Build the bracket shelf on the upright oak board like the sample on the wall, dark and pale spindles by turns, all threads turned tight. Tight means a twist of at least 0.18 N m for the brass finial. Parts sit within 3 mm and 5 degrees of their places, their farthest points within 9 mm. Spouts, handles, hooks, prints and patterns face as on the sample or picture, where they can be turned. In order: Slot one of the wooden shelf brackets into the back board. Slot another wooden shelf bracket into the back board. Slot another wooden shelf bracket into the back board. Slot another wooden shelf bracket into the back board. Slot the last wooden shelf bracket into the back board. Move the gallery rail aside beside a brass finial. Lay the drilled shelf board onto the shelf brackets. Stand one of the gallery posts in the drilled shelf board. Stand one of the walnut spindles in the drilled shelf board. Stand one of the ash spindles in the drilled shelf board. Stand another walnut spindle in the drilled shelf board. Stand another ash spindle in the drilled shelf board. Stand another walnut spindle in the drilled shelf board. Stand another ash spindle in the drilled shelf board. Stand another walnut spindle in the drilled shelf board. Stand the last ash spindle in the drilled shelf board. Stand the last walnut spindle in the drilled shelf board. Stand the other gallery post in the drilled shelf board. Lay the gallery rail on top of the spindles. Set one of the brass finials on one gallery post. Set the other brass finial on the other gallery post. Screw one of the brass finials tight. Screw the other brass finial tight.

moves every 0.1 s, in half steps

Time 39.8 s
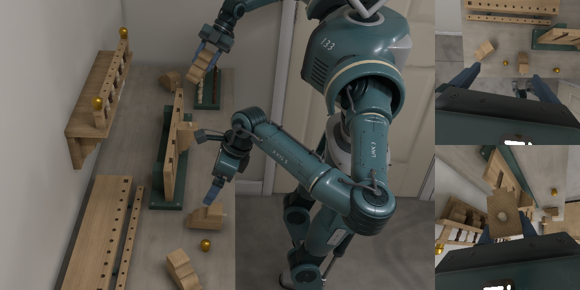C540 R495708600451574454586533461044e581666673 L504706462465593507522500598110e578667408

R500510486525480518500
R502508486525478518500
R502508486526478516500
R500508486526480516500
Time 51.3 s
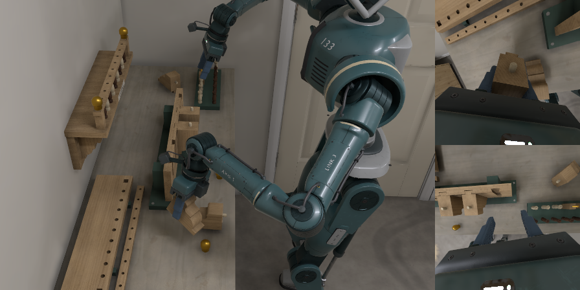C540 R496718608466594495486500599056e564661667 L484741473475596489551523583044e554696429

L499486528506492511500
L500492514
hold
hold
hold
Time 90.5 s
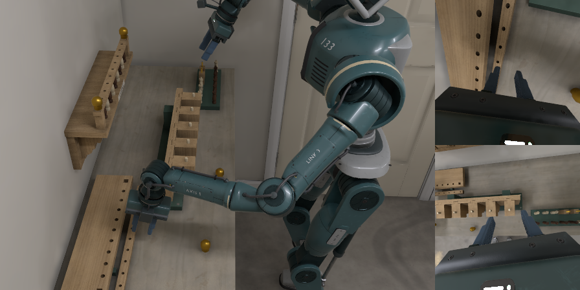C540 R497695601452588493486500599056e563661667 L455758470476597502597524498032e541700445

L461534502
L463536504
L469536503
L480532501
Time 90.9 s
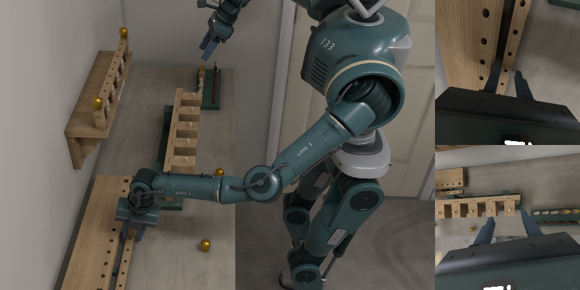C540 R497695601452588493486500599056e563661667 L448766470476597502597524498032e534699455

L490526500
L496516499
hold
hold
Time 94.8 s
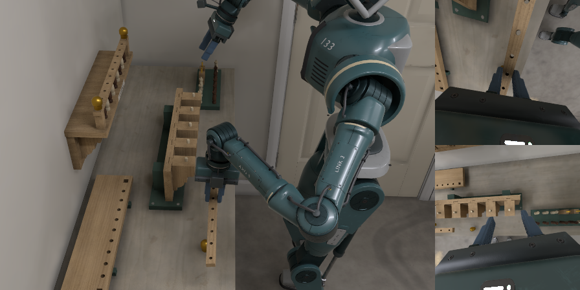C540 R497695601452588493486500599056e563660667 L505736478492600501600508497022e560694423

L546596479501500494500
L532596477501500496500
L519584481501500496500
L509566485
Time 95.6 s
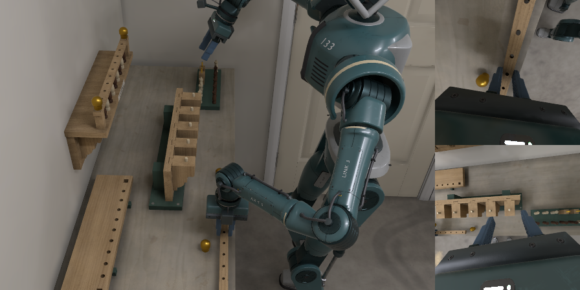C540 R497695601452588493486500599056e563660667 L513764473496600501600504497022e570698422

hold
hold
L500510500
L502520498498498502500
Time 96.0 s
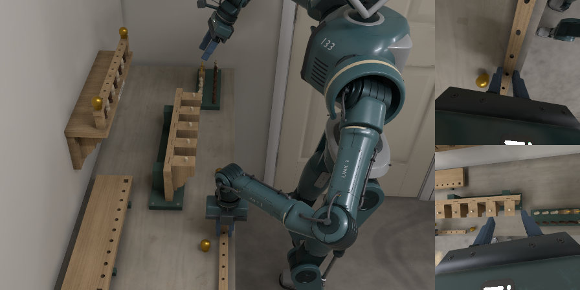C540 R497695601452588493486500599056e563660667 L513766473496600500600504498022e570699422

L502520498
L500514500498500500510
L500508500
hold
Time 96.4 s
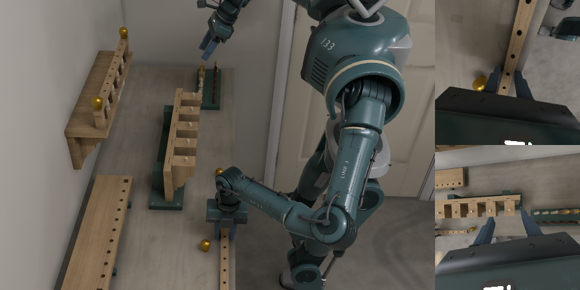C540 R497695601452588493486500599056e563660667 L513768472496600499600504498032e570700423

hold
hold
hold
R509506493501504496470 L500480500500500502500
R522512487499508492500 L494458501501500504540
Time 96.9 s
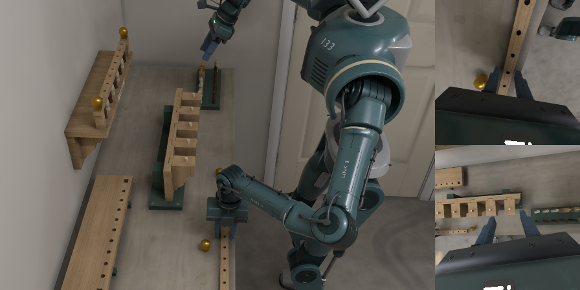C540 R498696600454588494488500599047e563661667 L513766472495600499600505498033e570699423

R534518479500512486500e479498491 L465446502504502511540
R542524477501516484500e474498486 L437444504507502519540
R538524478501518484500e474502486 L418442505510504528535
R531524483500514486500 L408442505511504534500
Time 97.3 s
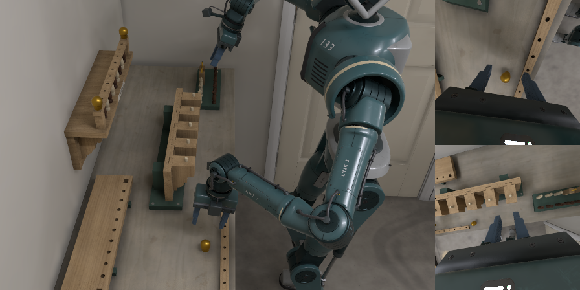C540 R506701595463593499500501600026e558661664 L499753473479598505598522496069e568696421

R522524487501508492500 L408446503508502536500
R511522494501504496500 L412450504508502536500
R504514499 L416456502506502535500
L423462501504502537500
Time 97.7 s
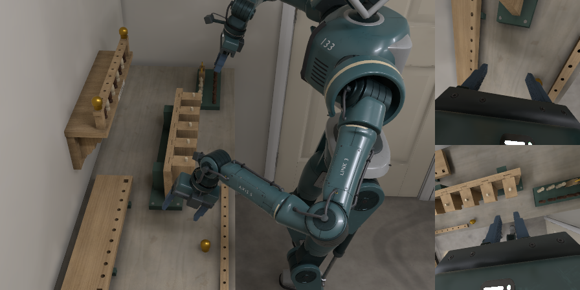C540 R509705594466594501503500600026e556662663 L480743474454588510588547497082e565696422

L429468502504500537500
L435472501504498537500
L439476500502498537500
L445480501502498537500
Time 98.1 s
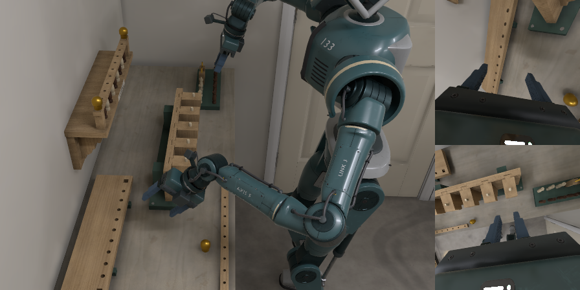C540 R509705594466594501503500600026e556662663 L466737474432572511572569499082e565698424

L449486500500498538500
L454490498500496538500
L460494497500496536500
L464498498500496536500
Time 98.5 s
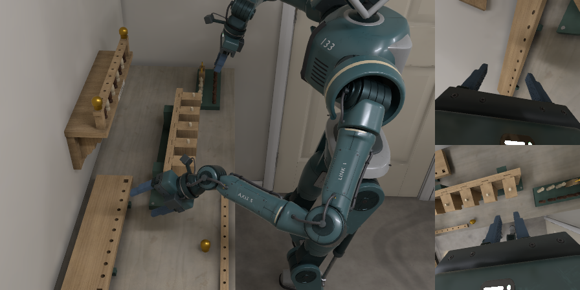C540 R509705594466594501503500600026e556662663 L456735473414550509551586501082e567705428

L468502499498494536500
L472506499498494536500
L474510498498494536500
L476516496496494534500
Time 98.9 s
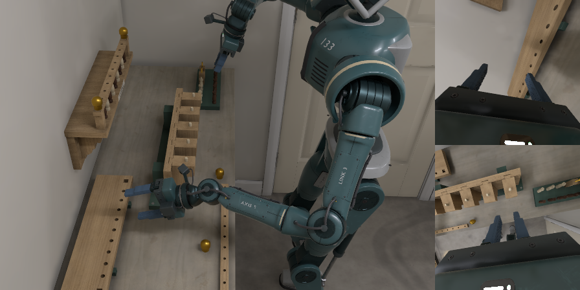C540 R509705594466594501503500600026e556662663 L450737473404526504526597501082e572717439

L478526498498496522500
L480528499498498510500
L488518500
hold
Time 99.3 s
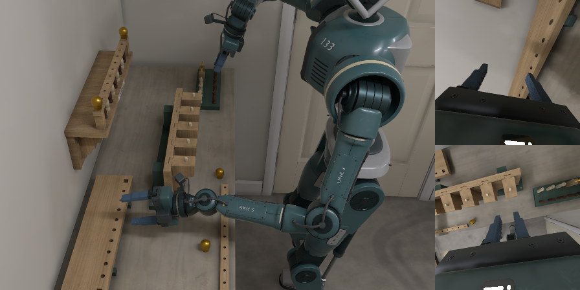C540 R509705594466594501503500600026e556662663 L447742473402519503519598501082e573724451

hold
hold
L492516499
L486534500
L484548499
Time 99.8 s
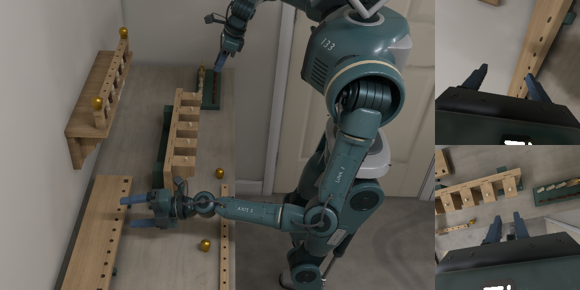C540 R509705594466594501503500600026e556662663 L445745472402519503519598501082e572726455

L484552499
L482548501
L482542501
L480530501
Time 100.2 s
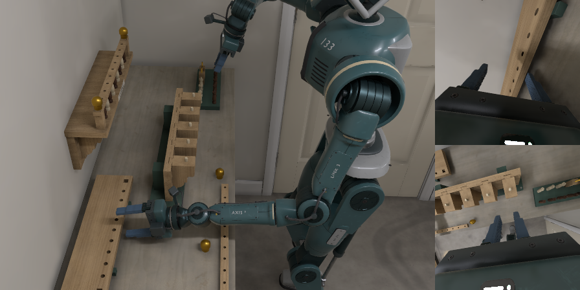C540 R509705594466594501503500600026e556662663 L442756472402519503519598501082e569728467

L477518502
L474508500
L472502499
L474500500
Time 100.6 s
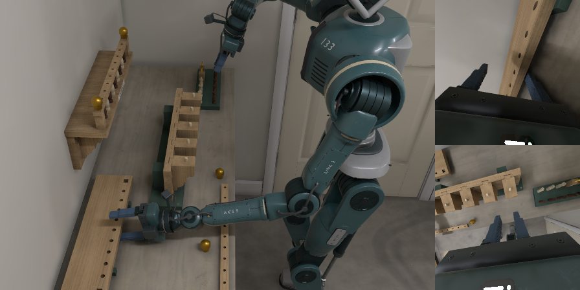C540 R509705594466594501503500600026e556662663 L436758473402519503519598501082e562727472

L477500502500500500460
L486500502500500498460
L494500499499500496460
L498496500499500496460
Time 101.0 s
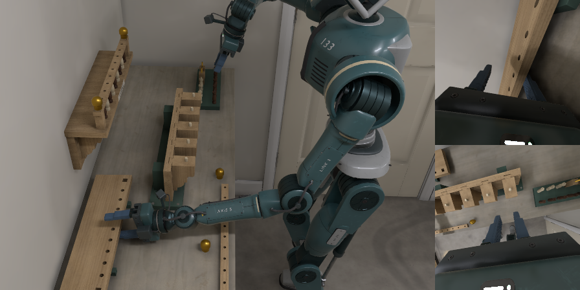C540 R508705594466594501503500600026e556662663 L433759473402520503520598501066e559725473

L500498500501500494460
R500500500 L500500500501500494460
L500500500499500496460
L500498500499500496465
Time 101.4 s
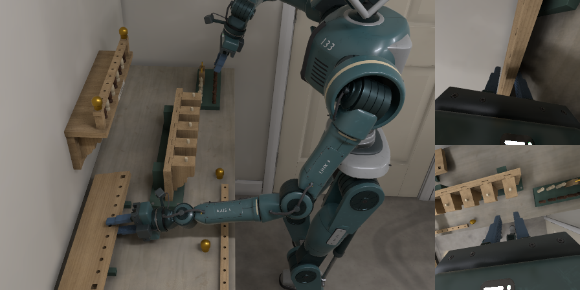C540 R508705594466594501503500600026e556662663 L433759473403524503524597501026e558724467

L500498500501500496500
hold
L500500500500500498500
hold
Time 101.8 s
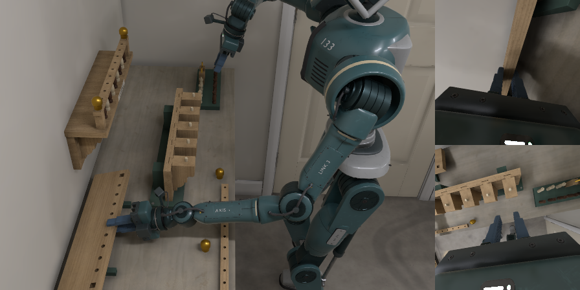C540 R509705594466594501503500600026e556662663 L433758473404526503526596500018e558723464

hold
hold
hold
hold
hold
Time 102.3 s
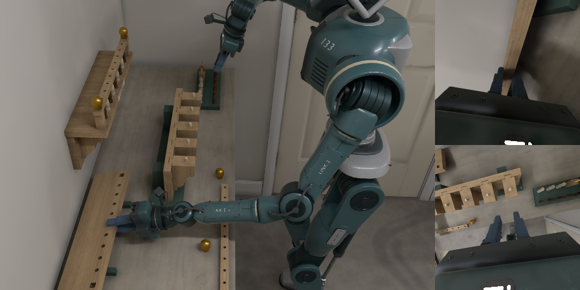C540 R509705594466594501503500600026e556662663 L433758473404526503526596500018e558723464

L510480504499500504500e510498477
L517460509501500508500e522498465
L520434513500502512500e528502466
L526424514500502514500e533506473
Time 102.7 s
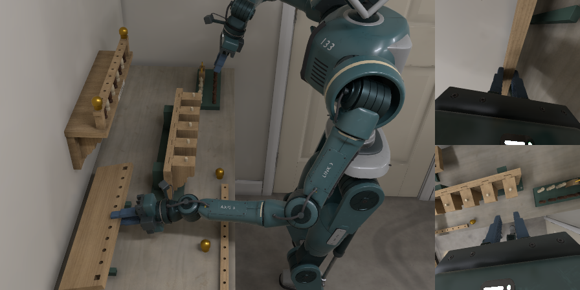C540 R508705594466594501503500600026e556662663 L437750475403523502523597500018e561723458

L530422513500502514500
L534424516502502512500
L547420524
L563418537501500508500
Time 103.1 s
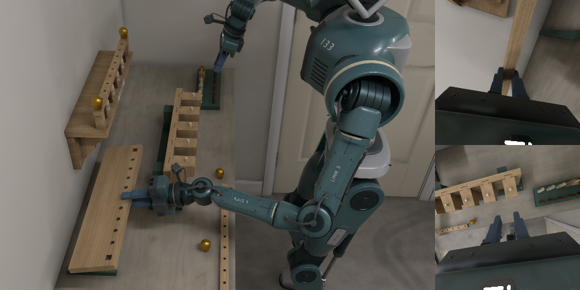C540 R508705594466594501503500600026e556662663 L446735479402518503518598501018e568722449

L571424550
L569434562501502508500
L565444572501502508500
L564456581501502508500
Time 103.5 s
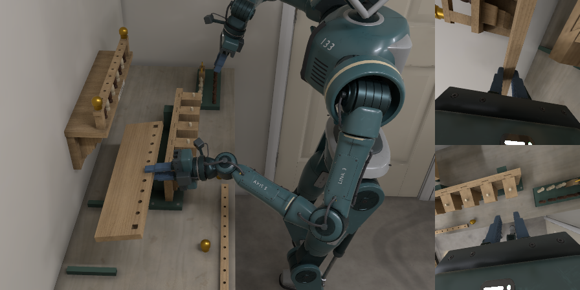C540 R508705594466594501503500600026e556662663 L461723493401516503516599501018e576723448

L563466587500500510500
L560472591500500510500
L557482595501502508500
L555488598501502508500
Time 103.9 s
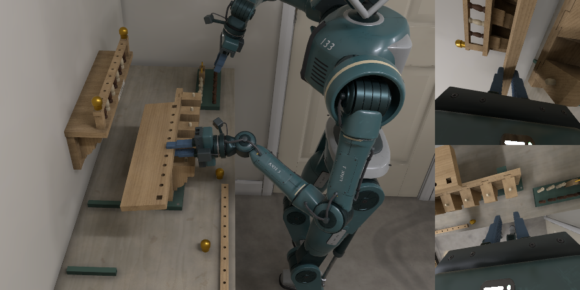C540 R508705594466594501503500600026e556662663 L472720510401512502512599500018e582730460

L552494600500502510500
L550498600502502511500
L549502599503502509500e509508556
L546504601501502508500e476502535
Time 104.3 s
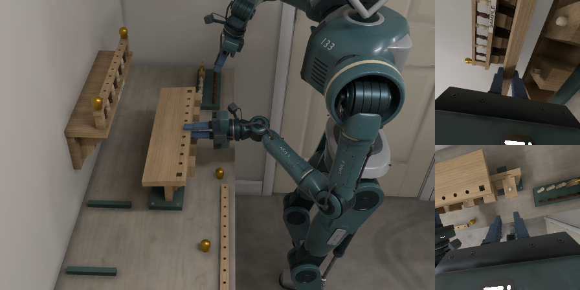C540 R508705594466594501503500600026e556662663 L485720534400507502507600501018e587733476

L544506601501502508500e455496525
L541510596501502508500e447494526
L534510579501502508500e447492524
L525512559499502508500e464494522
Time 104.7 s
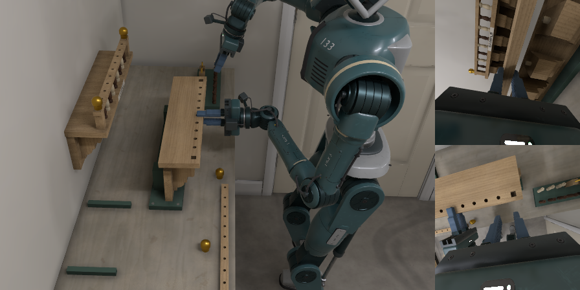C540 R508705594466594501503500600026e556662663 L493723553400503502503600501018e578732482

L515518535e483496515
L507522517e485496506
L503518507e488496498
L500508500
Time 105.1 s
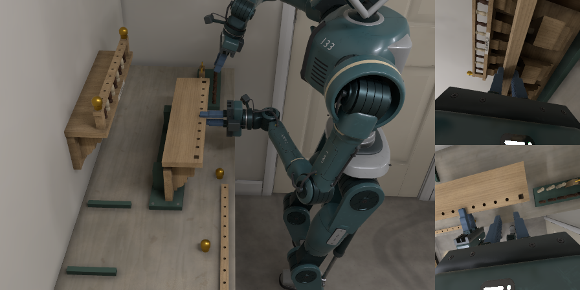C540 R508705594466594501503500600026e556662663 L494728557400502503502600501018e574732485

L500502498
L500498500
hold
L500496500501500504500
hold
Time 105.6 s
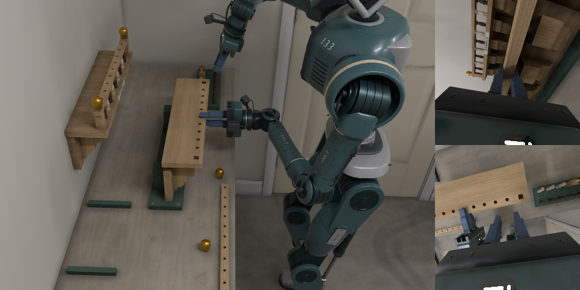C540 R508705594466594501503500600026e556662663 L494728557400502503502600501018e574731485

hold
L500496500499500504500
hold
L502500500
L502508500
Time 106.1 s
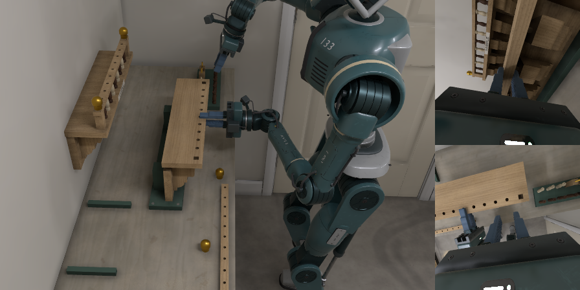C540 R508705594466594501503500600026e556662663 L494728557400501503501600501018e574731484

L502514500499498504500
L502516500
L500514500
L498516500
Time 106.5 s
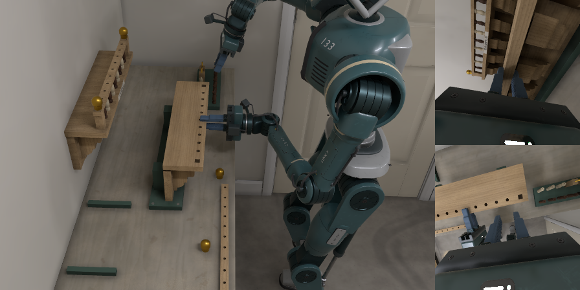C540 R509704594466594501503500600026e556662663 L494731557400499502499600501018e575731485

L498518500500500498500
hold
hold
hold
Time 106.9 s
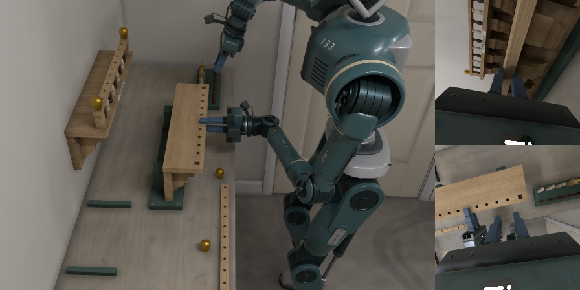C540 R509705594466594501503500600026e556662663 L494733557400500502500600501018e575731485

L498502500500500498518
hold
L500502500
hold
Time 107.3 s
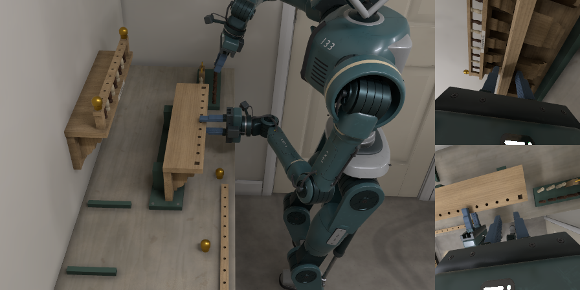C540 R509705594466594501503500600026e556662663 L494733557400500502500600501036e575731485

hold
hold
R496492512500500498506 L520500499e497500491
R493488527501500496500 L539496496500500498500e497500483
R491508553499500494500 L533476485503502492500e502500474
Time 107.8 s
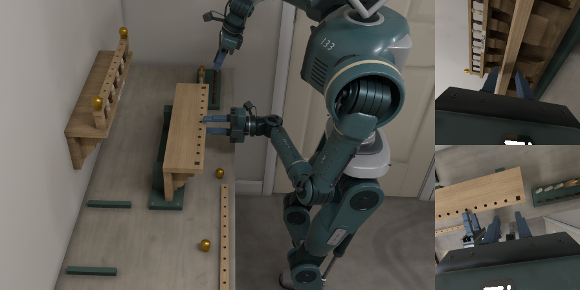C540 R508703597467595501503500600032e558661664 L498733557400501502501600501036e574732483

R488534573500500490500 L514456474507502485500e505502470
R486546585500500488500 L491442458510500475500e501500470
R484548587500500488500 L476436447515500470500
R484546587500500490500 L474440439519500471500
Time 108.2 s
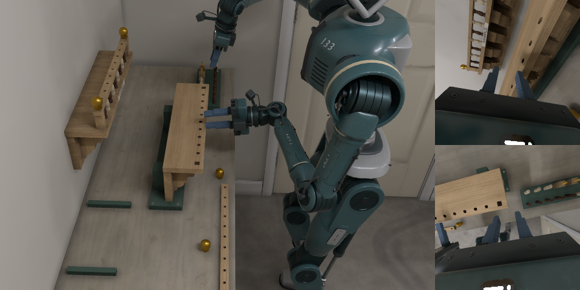C540 R505710611474597500503500600032e569662669 L498724550401515504515599507036e575731477

R484546587500500488500 L480452438521498471500
R484546587500500488500 L484462437523496471500
R483548588500500488500 L488470437523494471500
R486548587500500490500 L494478436523492473500
